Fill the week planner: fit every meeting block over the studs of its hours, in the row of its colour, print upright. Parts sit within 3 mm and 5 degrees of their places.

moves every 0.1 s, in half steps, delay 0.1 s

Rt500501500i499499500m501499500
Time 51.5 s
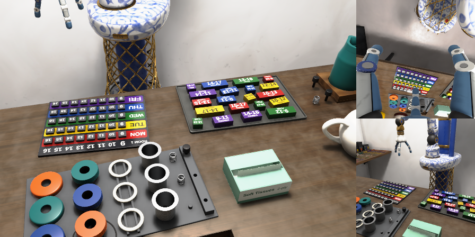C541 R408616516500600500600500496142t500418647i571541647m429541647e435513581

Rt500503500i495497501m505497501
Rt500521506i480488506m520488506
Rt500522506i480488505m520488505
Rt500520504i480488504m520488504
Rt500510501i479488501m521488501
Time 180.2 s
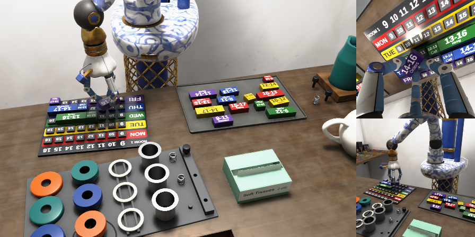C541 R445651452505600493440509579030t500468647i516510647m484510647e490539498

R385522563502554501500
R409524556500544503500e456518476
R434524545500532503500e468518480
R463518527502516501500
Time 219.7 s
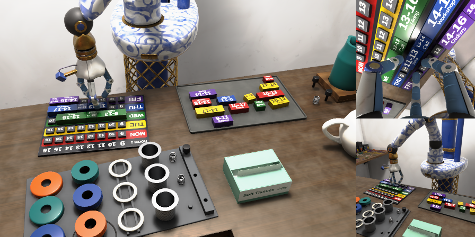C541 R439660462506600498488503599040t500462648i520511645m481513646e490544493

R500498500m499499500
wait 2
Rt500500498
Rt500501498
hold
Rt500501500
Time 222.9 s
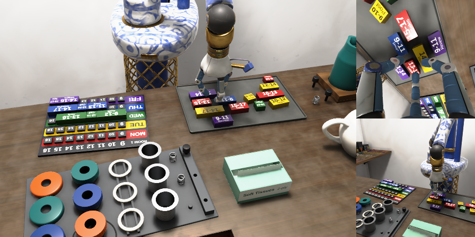C541 R530654460503600507429507430039t500464647i520511646m480512646e518540516

R618514501501418496500e535550484
R608518501501424496500e535554481
R584522500501440496500e531550483
R558524500500458497500e523544487
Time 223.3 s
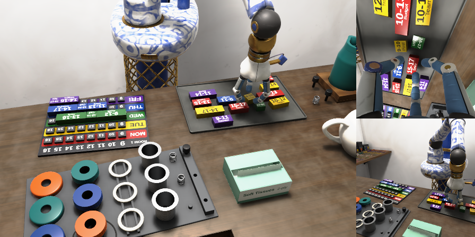C541 R560656459499600509494509401039t500464647i520511646m480512646e526551513

R533518500501476498500
R513512500501492498500
R503508500
R500504500498500499500
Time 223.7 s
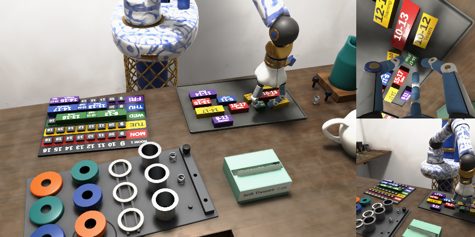C541 R569661459498600509516509402039t500464647i520511646m480512646e529558511

hold
R500500500
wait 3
Rt500497500i494497500m506496500
hold
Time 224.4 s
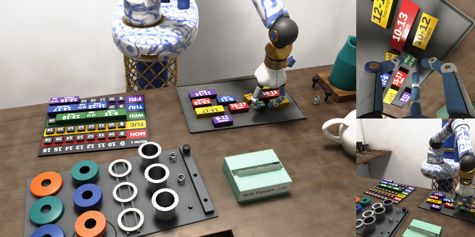C541 R569661459499600509516509402039t500464647i520511646m480512646e529559511

Rm506497500
Ri497498500
hold
hold
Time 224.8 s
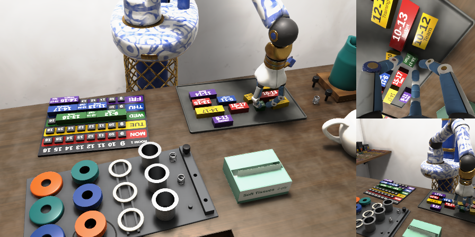C541 R569661459499600509516509402031t500461647i514508646m486508646e529559511

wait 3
R498506499
R498514499
R500518500
R500516500
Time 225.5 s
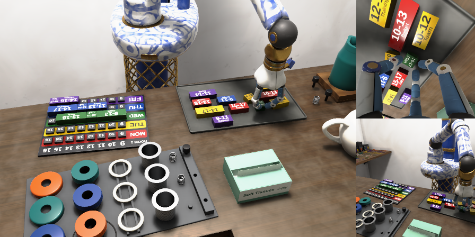C541 R569663459499600509516509402031t500461646i513508646m487508646e530559511

R500512500
R500508500
hold
hold
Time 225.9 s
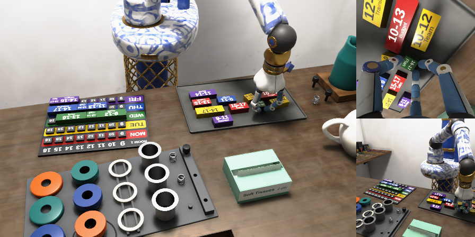C541 R569666459499600509516509402031t500461646i513508646m487508646e530561510

R500500500
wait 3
Rt500505500i498499500m502499500
hold
hold
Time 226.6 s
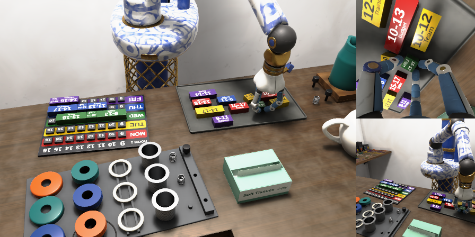C541 R569666458499600509516509402028t500463647i513507646m487508646e530561510

Rt500504500m501499500
Rt500506500m501498500
Rt500508499i498498500m501497500
Rt500509498i498497500
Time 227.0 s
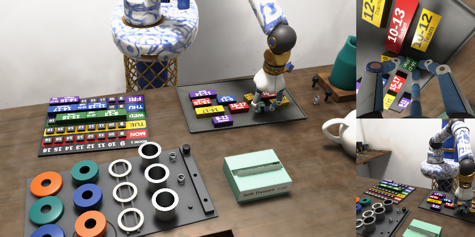C541 R569666459499600509516509402026t500465647i512508647m488508647e530561510

Ri498496499m502496499
Rt500508497i498495498m502495499
hold
hold
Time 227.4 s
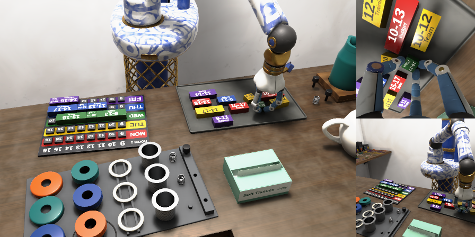C541 R569666459499600509516509402025t500466647i512508647m488508647e530561510

R500488500
R497476500
R493462499
R481454498
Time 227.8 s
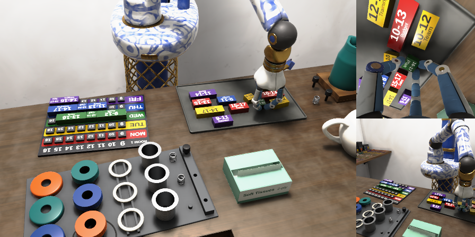C541 R569662459499600509516509402025t500466647i512508647m488508648e530560510

R449454493
R419460487
R391470484
R377480482
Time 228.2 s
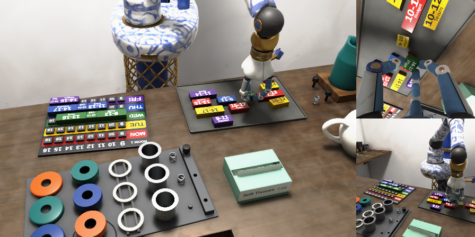C541 R555653457499600508516508402025t500466647i512508647m488508648e523549512

R371488483
R367494482e449464491
R370496482e453472489
R371498480
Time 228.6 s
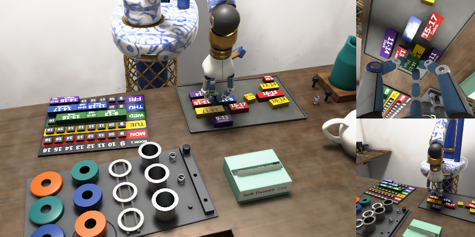C541 R526651454500600508516508402025t500466647i512508647m488508648e510539510

R370500482
R370498482499502502500
R372498482
R372500482
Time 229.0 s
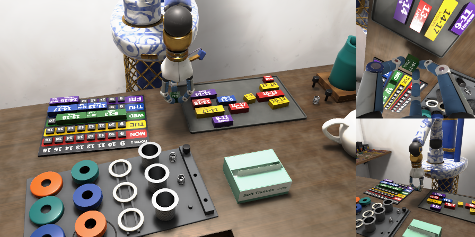C541 R497651450500600508515508401025t500466647i512508647m488508648e498534507

R370500482
R370498482e449504478
R370498482e450508476
R372500482
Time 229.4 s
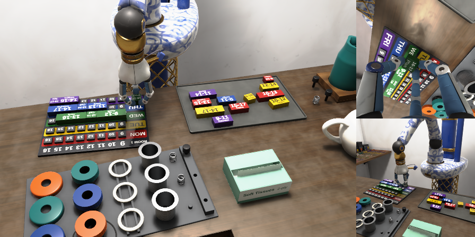C541 R472651448499600508515508401025t500466647i512508647m488508648e485534502

R371500483
R370500482
R371504480
R372508482
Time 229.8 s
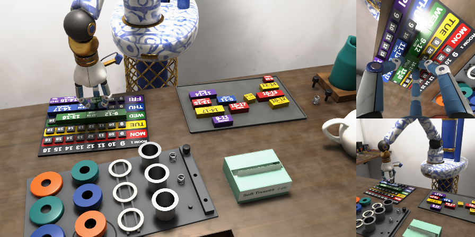C541 R439651444499600508515508401025t500466647i512508647m488508648e471538496

R380516485
R390522485497500500500
R414526486e454540477
R439524490
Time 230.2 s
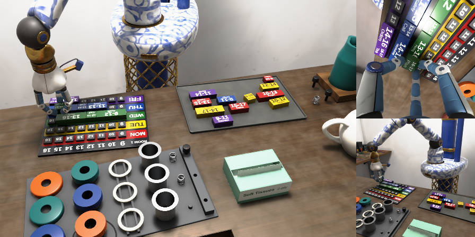C541 R413655441500600508515508401025t500466647i512508647m488508648e456546490

R468518495
R486512499
R498508499
R501504498
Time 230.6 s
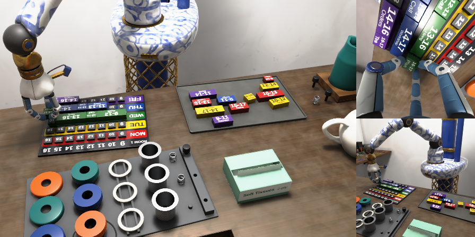C541 R406659440499600507515507401025t500466647i512508647m488508648e450551488

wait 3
R500500500
hold
hold
R502506501495502504500
R500510503491502505500
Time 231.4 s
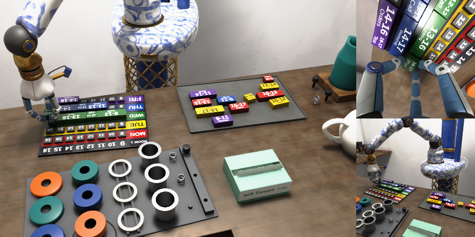C541 R406659440499600507515507401025t500466647i512508647m488508648e451552487

R503512502
R504512501
R503510500
R502508501
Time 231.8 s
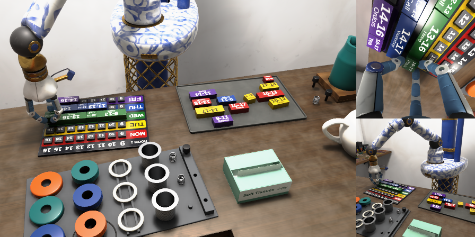C541 R407662440497600503514503401025t500466647i512508647m488508648e451551488

R499506502
hold
R500500500
hold
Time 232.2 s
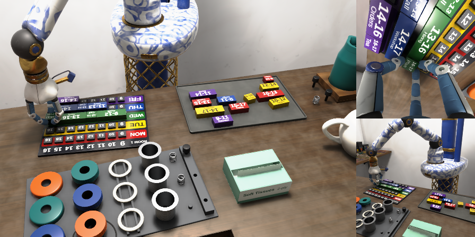C541 R407663440497600503514504401025t500466647i512508647m488508648e451551487

hold
Rt500496500i506503499m494503499
Rt500495500
R500500500t500494500i506503499m494503499
Ri506504501m493504501
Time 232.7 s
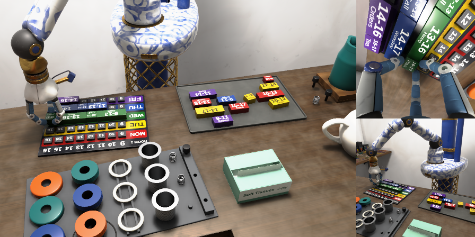C541 R407663440497600503514503401033t500464646i516510646m484510647e451551487

Rt500497500i503502501m497502501
Rt500499501i501501501m499501501
Rt500501501i499499501m501499501
Rt500502501
Rt500502501
Rt500502501m501500500
Rt500500501
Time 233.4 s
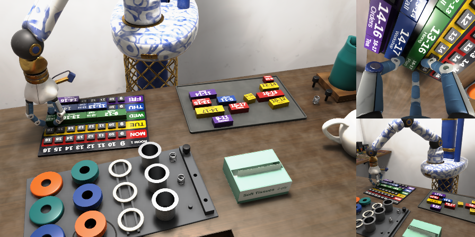C541 R407663440497600503514504401036t500466647i518511648m481511648e451552487

Rt500499500
R500498500t500497499
R500486500t500496497
R502472501
R506462502500496500500t500499499i500500499m500500499
R519460505500488500500t500501501i501500499m499500499
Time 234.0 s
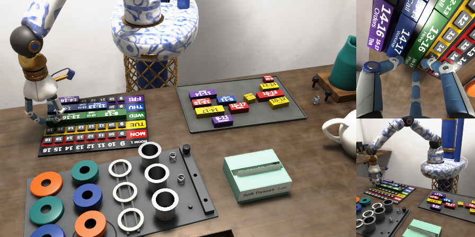C541 R407660440497600503514503401038t500463645i518511648m481512648e452550488

R551470512500468500500m499500499
R585484521500446500500t500502501
R612494529503428500500t500501501
R628498534503418500500i501500500
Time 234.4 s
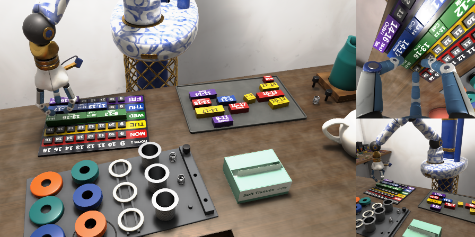C541 R418654443496600502538503407038t500464646i519511647m481511647e457541494

R633498535503414500500
R634498536503414500500
R633500535503414500500e548474533
R633500535503414500500
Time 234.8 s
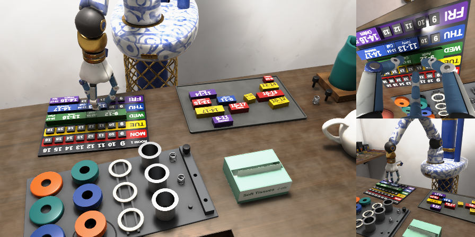C541 R444654449495600500582505443038t500464647i520511647m481511647e467532503

R635500535502416501500
R634500536502416501500
R633500535502416501500
R633500535502414501500
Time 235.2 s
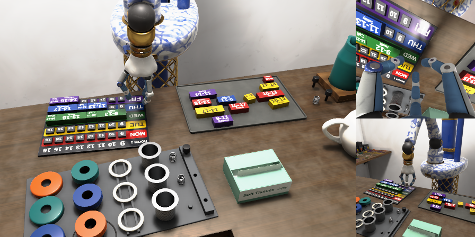C541 R478654457494600497599507514038t500464647i520511647m481511647e478528509

R633498535502414501500
R633498535501416498500
R633500535501416498500
R633500535500414500500
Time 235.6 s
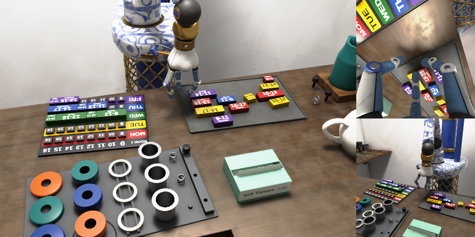C541 R508654464495600494569508572038t500464647i520511647m481511647e487527511

R631504536500416500500e547518498
R630508535498416499500
R624514533498420499500
R612520529498428499500
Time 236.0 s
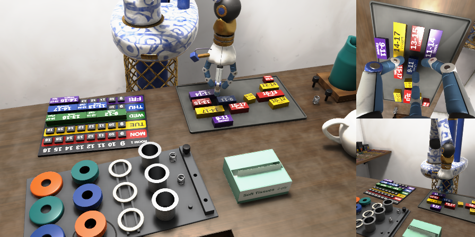C541 R538655471499600492509508599038t500464647i520511647m481511647e497532510

R588524523500442497500
R563524516500460497500
R534518509498478499500
R513512503498490499500
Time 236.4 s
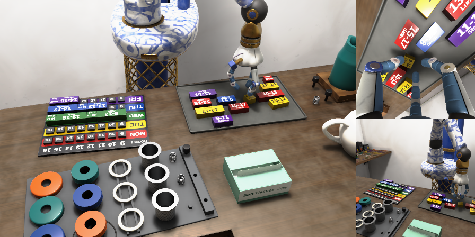C541 R558659476502600492464509593038t500464647i520511647m481511647e506539506

R504508501
hold
hold
R498500499
